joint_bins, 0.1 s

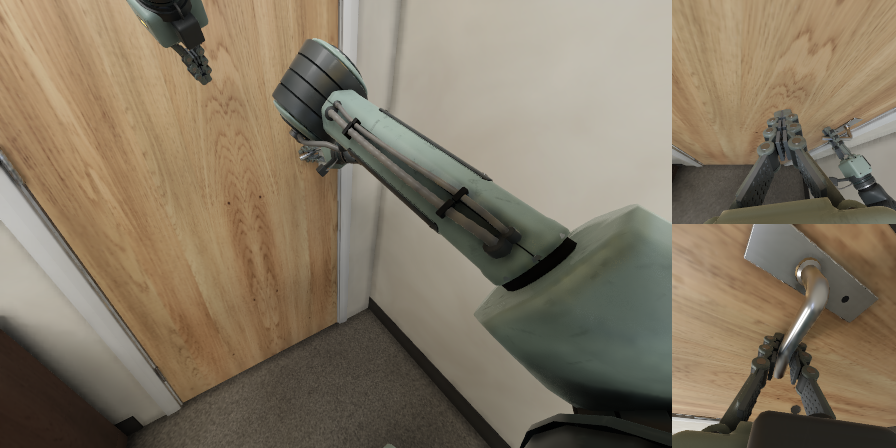R joints 113 -8 127 74 -35 -66 -37, 846 -345 1000, 94 29 -17, -8 -32 -94, 14. L joints 141 -1 -128 62 -68 44 -99, 754 -91 1205, 83 -22 -52, 7 -87 48, 0. Torso joints 281. Camera 144 -45 1166, 74 -44 -50, -51 -86 0

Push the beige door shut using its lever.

130 129 131 128 130 126 138 27 128 128 128 129 128 128 128 0 128
